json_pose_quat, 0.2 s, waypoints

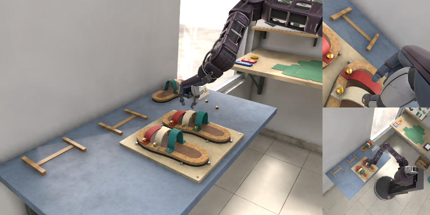R 531 -152 107, 2 0 -100, 88 -48 2, 12, tips 12 22 104, 13 56 105, 5 37 62, -8 34 55, -18 33 50. Base. Camera 521 714 513, 10 -89 -44, -99 -12 2
{"arm": {"position": [0.531, -0.152, 0.107], "rotation": [0.005, 0.860, 0.510, 0.009], "gripper": 0.012, "thumb": [0.012, 0.022, 0.104], "index": [0.013, 0.056, 0.105], "middle": [0.005, 0.037, 0.062], "ring": [-0.008, 0.034, 0.055], "little": [-0.018, 0.033, 0.050]}, "base": [0.000, 0.000, 0.000]}

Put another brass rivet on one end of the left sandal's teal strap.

{"arm": {"position": [0.500, -0.205, 0.103], "rotation": [0.005, 0.862, 0.506, 0.009], "index": [0.012, 0.056, 0.105]}}
